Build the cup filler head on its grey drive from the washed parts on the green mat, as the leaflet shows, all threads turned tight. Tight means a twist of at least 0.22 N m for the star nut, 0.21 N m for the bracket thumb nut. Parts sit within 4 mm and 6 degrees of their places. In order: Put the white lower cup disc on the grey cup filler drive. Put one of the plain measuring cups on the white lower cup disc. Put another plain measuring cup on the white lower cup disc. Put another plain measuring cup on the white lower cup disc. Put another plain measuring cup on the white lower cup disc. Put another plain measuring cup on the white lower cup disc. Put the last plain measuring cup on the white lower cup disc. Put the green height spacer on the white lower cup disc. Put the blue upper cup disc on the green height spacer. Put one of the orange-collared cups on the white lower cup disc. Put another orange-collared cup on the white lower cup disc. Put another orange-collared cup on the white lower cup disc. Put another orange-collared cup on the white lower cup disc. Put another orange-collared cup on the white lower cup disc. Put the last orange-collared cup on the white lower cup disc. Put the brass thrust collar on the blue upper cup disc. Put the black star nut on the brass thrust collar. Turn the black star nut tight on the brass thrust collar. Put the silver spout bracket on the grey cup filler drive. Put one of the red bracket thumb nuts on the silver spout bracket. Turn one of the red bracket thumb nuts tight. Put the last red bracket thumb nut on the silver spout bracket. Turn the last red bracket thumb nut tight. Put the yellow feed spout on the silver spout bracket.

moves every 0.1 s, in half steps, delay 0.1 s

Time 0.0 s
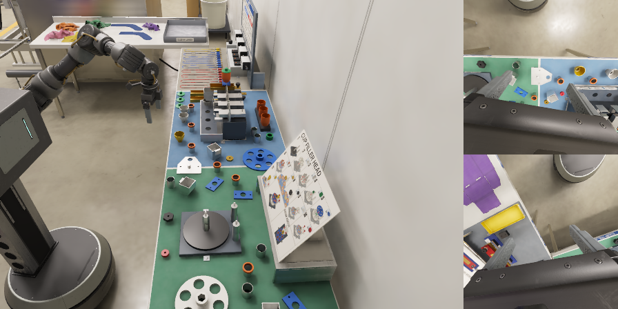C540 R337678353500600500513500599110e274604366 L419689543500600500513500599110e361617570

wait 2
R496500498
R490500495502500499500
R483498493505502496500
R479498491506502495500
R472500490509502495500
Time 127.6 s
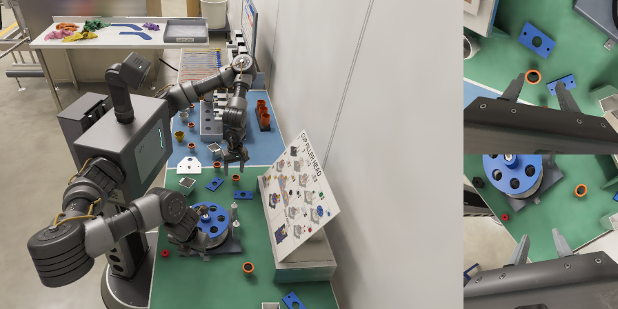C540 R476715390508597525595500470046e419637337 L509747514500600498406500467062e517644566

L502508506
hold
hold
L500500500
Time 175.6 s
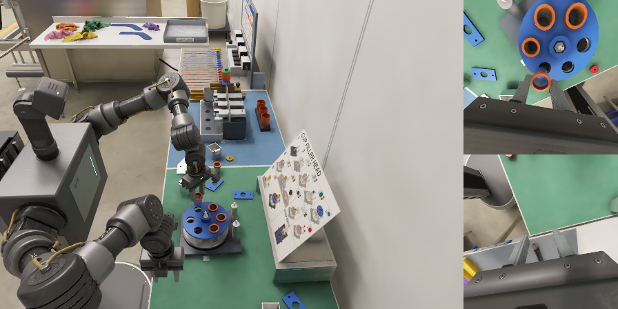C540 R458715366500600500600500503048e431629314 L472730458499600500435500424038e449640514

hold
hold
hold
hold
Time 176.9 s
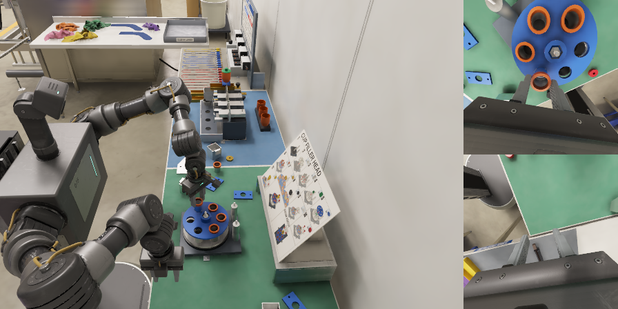C540 R458715366500600500600500503048e431630313 L472733456500600500435500424038e450644511

L500512500
L500512500
L500512500
L500512500
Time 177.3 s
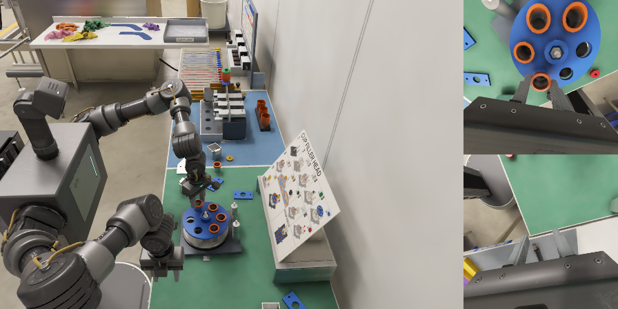C540 R458715366500600500600500503048e431630313 L472736456500600500435500424038e451645510

L500512500
L500512500
L500512500e500500494
L500512500e500500494
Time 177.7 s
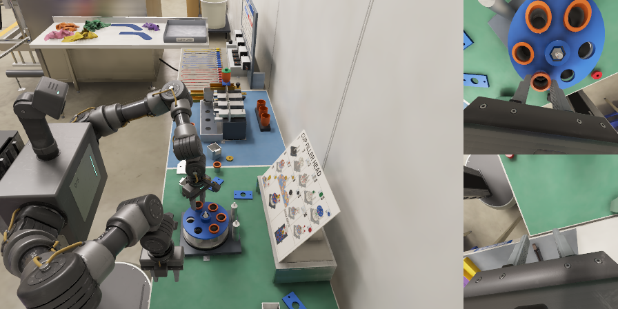C540 R458715367500600500600500503048e431630313 L472739457500600500435500424038e452647510

L500510500e502504496
L500510500
L500512500
L500512500
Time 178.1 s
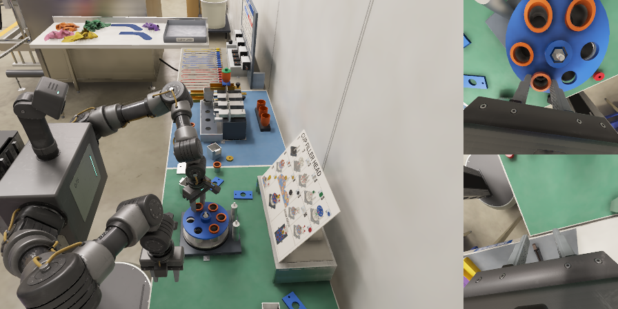C540 R458715366500600500600500503048e431630313 L472741456500600500435500424038e452648510

L500510500
L500506500
hold
hold
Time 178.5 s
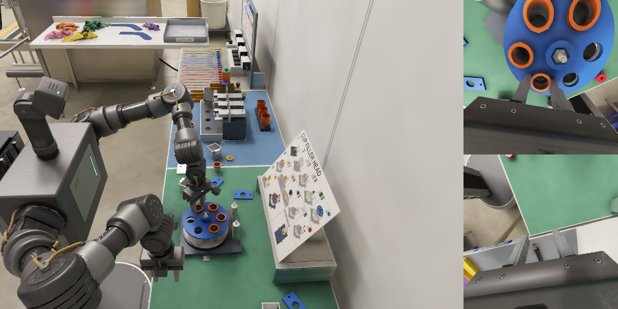C540 R458715367500600500600500503048e431630313 L472743457500600500435500424038e452649510

L500500500502500499510
hold
hold
hold
hold
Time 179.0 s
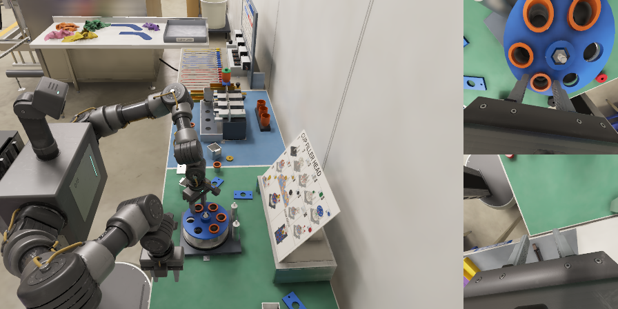C540 R458715367500600500600500503048e431630313 L472743457500600500435500424048e452649509

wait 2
L498476510500496500500
L495454528499488498514
L491452566497474497500
L486466605497458497500
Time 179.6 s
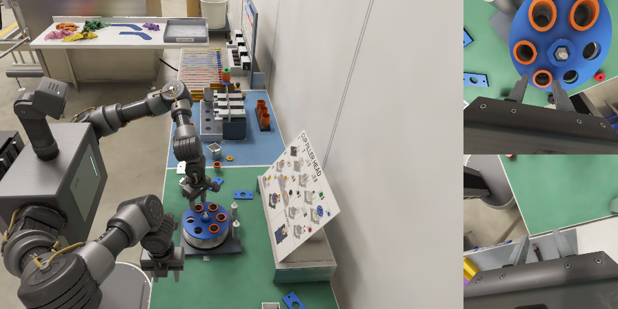C540 R458715366500600500600500503048e431630313 L472738459501600500438501422050e451646512

L484486628497450497500
L484500634496446495500
L482508632498446494500e449508621
L481508631500446494500e442510614
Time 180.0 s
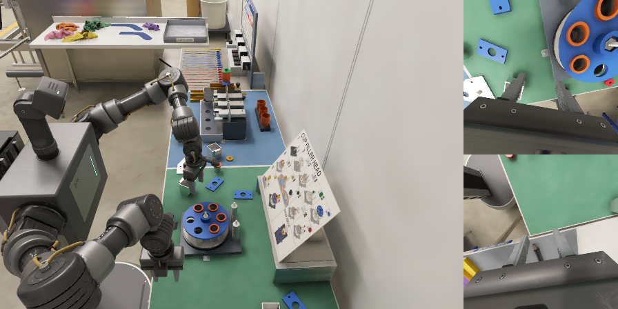C540 R458715367500600500600500503048e431629313 L469735485505600498471500404062e441646543

L482506629500448494500e438512602
L482508632500448494500e429512599
L484508634500448494500e423498588
L482508635502446496500e422498578
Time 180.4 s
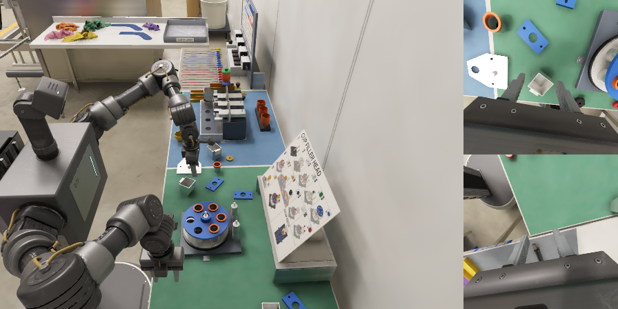C540 R458715366500600500600500503048e431630313 L465736509509600500503500400062e431647558

L482508632502446496500
L481508631503446495500
L482508632503448495500
L481508633505448496500e427524553
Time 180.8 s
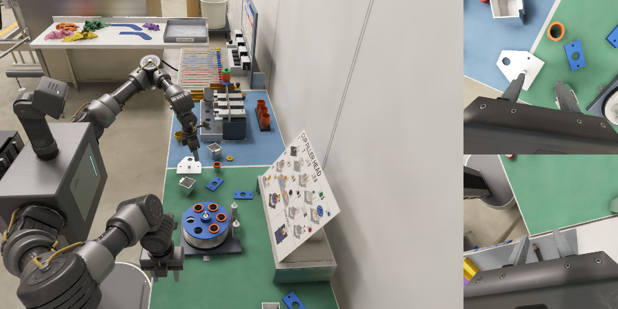C540 R458715366500600500600500503048e431630313 L462738536511599504541499409062e414650574

L482508635505446496500e432520543
L481506633506446495500
L481506633506446495500
L481508633507448496500
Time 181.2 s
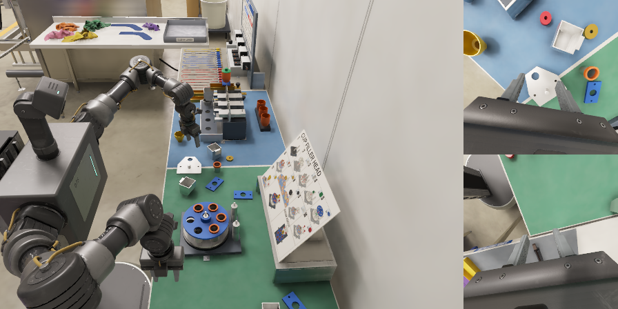C540 R458715367500600500600500503048e431630313 L458739563512599511571499430062e399655584

L481508636507446496500
L482508635507446499500
L479506635507446499500e487508506
L481508633509448498500e495512504
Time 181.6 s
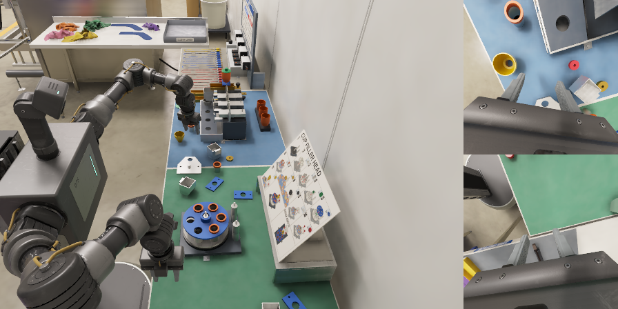C540 R458715367500600500600500503048e431630313 L453741590508598518592500461062e391661589

L481510631509448498500e506512500
L480518623507452499500
L488524596507462499500
L494530561506476500500
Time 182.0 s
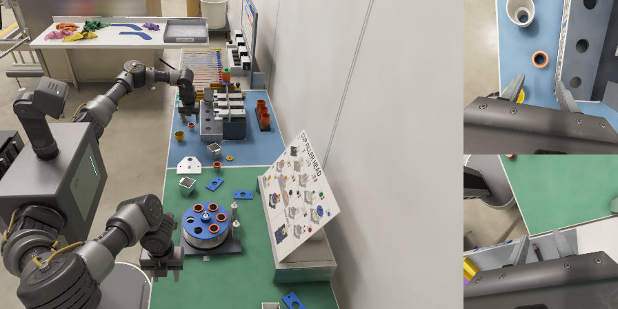C540 R458715367500600500600500503048e431629313 L448745619500597524600500500062e392664589

L500520524
L502506506
L503498500502500499500
hold
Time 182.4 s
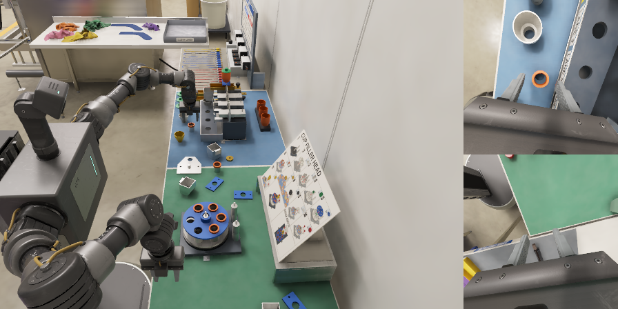C540 R458715367500600500600500503048e431629313 L448748625498597526600500507062e394665588

L500500500
L500508500
L502524499
L502534499
